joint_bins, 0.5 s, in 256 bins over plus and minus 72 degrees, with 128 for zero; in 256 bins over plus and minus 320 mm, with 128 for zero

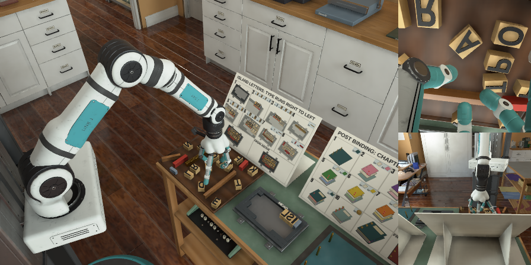R joints -16 44 99 -5 37 42, 594 143 70, 2 -5 -100, 93 -37 4, 37, tips 0 -27 147, 108 -35 133, 16 21 147, -16 22 146, -113 -37 129. Torso joints 727. Base. Camera 288 -684 1057, 21 70 -68, 94 -33 -5

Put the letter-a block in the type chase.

123 129 130 133 126 119 60 128 128 128 128 128 128 128 128 128 128 128 128 128 128 128 128 128 128 128
